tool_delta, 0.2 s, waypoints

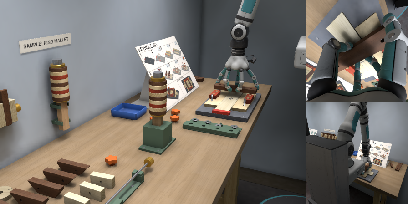R 376 403 1393, 0 100 0, -44 0 -90, 44, tips 0 -30 146, 92 -32 143, 17 25 146, -17 25 146, -92 -32 143. Base. Camera 1309, 0 32 95, 100 1 0

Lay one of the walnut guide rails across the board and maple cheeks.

R500500502500500500485t500530482i498503502m498474488r502472487l503503501 B500500500
